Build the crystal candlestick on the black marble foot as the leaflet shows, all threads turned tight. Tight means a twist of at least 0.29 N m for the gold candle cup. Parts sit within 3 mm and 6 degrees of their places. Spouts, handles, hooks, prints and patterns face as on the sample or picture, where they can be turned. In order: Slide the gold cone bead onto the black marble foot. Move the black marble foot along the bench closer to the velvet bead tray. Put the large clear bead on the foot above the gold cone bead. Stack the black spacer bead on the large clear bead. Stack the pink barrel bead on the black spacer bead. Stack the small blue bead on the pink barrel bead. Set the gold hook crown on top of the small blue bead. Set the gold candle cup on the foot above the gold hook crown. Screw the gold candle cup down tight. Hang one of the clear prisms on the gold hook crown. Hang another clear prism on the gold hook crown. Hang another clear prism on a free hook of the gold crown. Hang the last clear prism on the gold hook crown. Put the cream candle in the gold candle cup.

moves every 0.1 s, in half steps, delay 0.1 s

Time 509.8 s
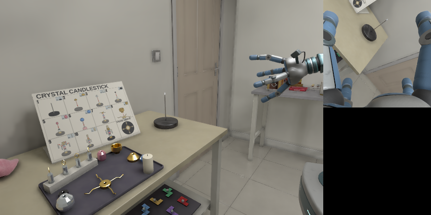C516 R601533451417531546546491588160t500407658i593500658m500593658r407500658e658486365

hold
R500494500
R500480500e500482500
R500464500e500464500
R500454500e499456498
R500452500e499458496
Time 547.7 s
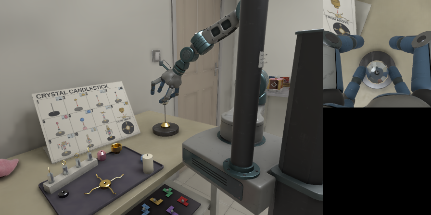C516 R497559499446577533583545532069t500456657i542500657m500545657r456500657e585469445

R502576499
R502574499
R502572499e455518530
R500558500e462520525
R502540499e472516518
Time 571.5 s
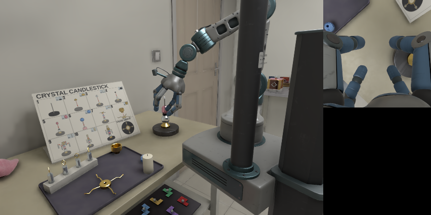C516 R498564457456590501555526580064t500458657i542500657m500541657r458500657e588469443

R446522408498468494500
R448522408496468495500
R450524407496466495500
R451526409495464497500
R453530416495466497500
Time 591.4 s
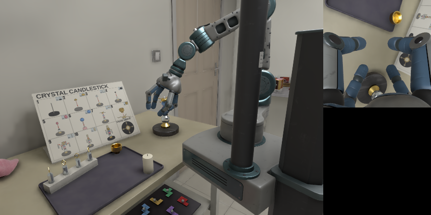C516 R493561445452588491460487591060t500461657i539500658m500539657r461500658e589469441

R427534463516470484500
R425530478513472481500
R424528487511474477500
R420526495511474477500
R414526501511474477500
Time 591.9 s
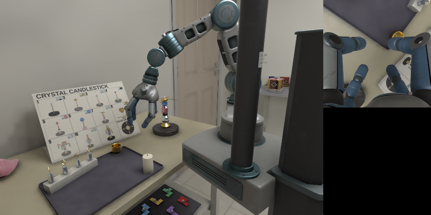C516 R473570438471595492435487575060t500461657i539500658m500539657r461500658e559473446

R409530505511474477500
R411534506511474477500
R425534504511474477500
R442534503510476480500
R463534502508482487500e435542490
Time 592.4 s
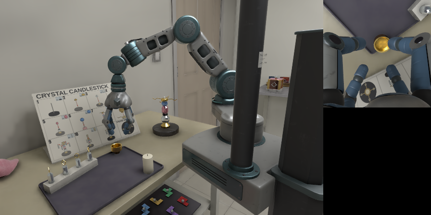C516 R452578439494600497417497556060t500461657i539500658m500539657r461500658e525484446

R480530503506488492500e461532492
R492518503503494497500e482516496
Re495500497
hold
hold
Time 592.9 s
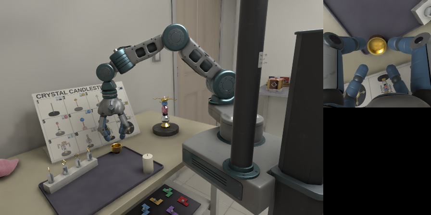C516 R448584439500600500413500549060t500461657i539500658m500539657r461500658e514490444

R502520499
R500540500
R501554502
R501556502
R500546500
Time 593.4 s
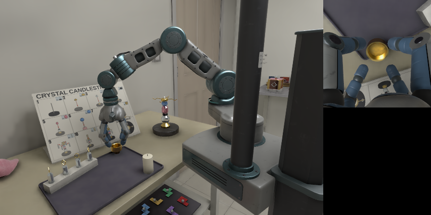C516 R448594440500600500413500549060t500461657i539500658m500539657r461500658e511494444

R500532500t500505500i495500500m500495500r505500500
R500518500
R500508500t500505500i495500500m500495500r506500500
Rt500505500i495500500m500495500r506500500
Rt500505500i495500500m500495500r505500500
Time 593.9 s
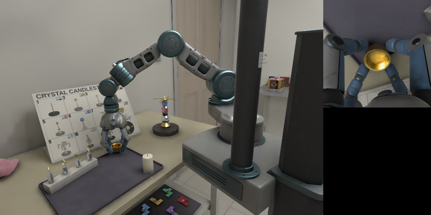C516 R448599440500600500413500549050t500466657i534500658m500535657r466500658e510496444

R500500500t500505500i495500500m500495500r506500500
R500498500t500505500i498500500m500495500r501500500
R500484500t500502499i496500498m500497499r504500498
R500468500500498500500t500506497i490500496m500491496r510500496
R503452501500488500500t500509495i484500493m500485493r516500493
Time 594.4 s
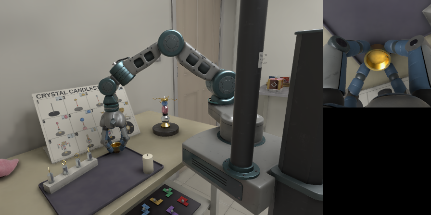C516 R448595440500600500413500549042t500470657i531500657m500531658r470500658e511494444

R505444503500474500500t500510496i484500494m500484494r517500494
R509442508500466500500m500485494r516500494
R513444515500464500500
R517450520500464500500
R521454525500464500500
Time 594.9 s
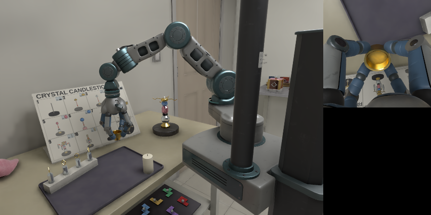C516 R451581442499600500402499522040t500471657i530500657m500530657r471500657e518487446

R528460528499462498500
R532466532501462497500
R534468537502464499500
R535468537500464500500
R539468540500462500500
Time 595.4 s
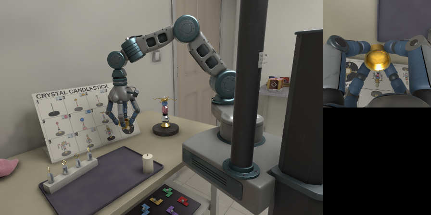C516 R459571451500600500401500488040t500471657i530500657m500530657r471500657e528482449

R539466542500462500500e543488515
R539464542500464500500e545492515
R542464543499464498500
R542464545501462497500
R542462545502462499500
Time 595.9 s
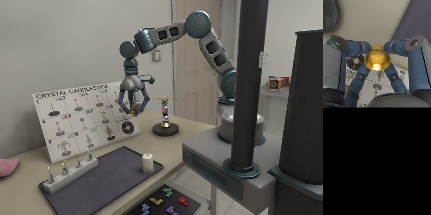C516 R469563461500600500409500458040t500471657i530500657m500530657r471500657e537479452

R542464543500464500500
R542464543500464500500
R539466540499462498500
R536468539500462500500
R536470539500462500500
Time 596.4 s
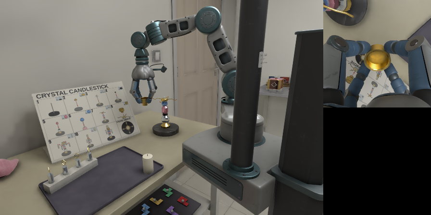C516 R481553473499600500432499427040t500471657i530500657m500530657r471500657e550475455

R536470539502464499500
R536472539502464499500
R539478540499464498500
R548484549499470498500
R552488556500476500500
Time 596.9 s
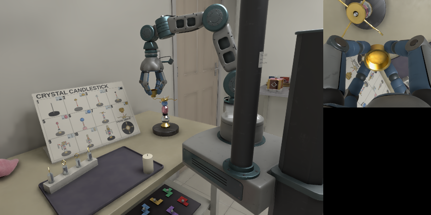C516 R490547483500600500457500410040t500471657i530500657m500530657r471500657e556474456

R548496549500484500500
R535500535502484499500
R516502518502452499500
R504500507500416500500
R501500502500396500500
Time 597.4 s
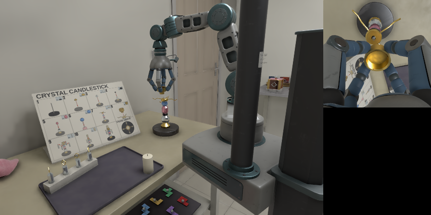C516 R499546492500600500487500401040t500471657i530500657m500530657r471500657e562473457

R497500499500400500500
R499498498502436499500
R500498500502476499500
R500500500500496500500
hold
